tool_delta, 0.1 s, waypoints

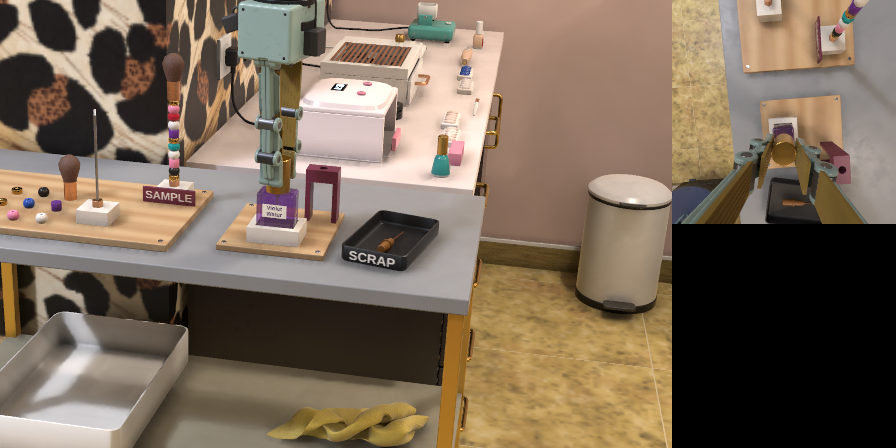R -62 501 1551, 0 100 0, 38 0 92, 34. Camera 1424, 2 35 93, 100 -4 0

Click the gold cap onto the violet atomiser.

R500500499500500500530
